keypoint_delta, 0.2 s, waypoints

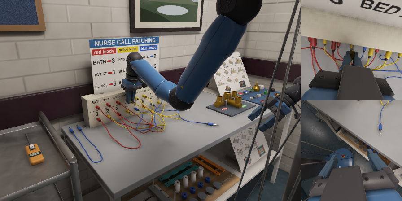R 444 387 789, -68 73 4, 5 0 100, 94. L -108 376 1023, -15 97 19, 79 0 61, 13. Base. Camera 1269, 0 35 94, 100 0 0

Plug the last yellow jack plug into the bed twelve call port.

R500500500 L492500510491501493511501508 B500500500
